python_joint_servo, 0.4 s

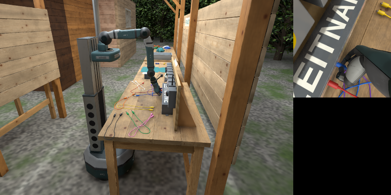R joints -8 77 99 -16 114, 554 96 875, 42 61 -67, -1 -74 -68, 1, tips 17 35 106, 18 57 108, 6 45 63. Torso joints 915. Base. Camera 552 -1512 1509, -8 92 -39, 100 9 1
arm.servo_j([-0.143, 1.343, 1.734, -0.273, 1.997])
arm.gripper.move(0.001)
arm.move_thumb(0.017, 0.035, 0.106)
arm.move_index(0.018, 0.057, 0.108)
arm.move_middle(0.006, 0.045, 0.063)
torso.move(0.915)
base.move(0.000, 0.000, 0.000)

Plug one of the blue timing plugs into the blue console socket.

arm.servo_j([-0.143, 1.340, 1.733, -0.270, 1.996])
arm.gripper.move(0.009)
arm.move_thumb(0.016, 0.029, 0.106)
arm.move_index(0.017, 0.065, 0.108)
arm.move_middle(0.006, 0.044, 0.065)
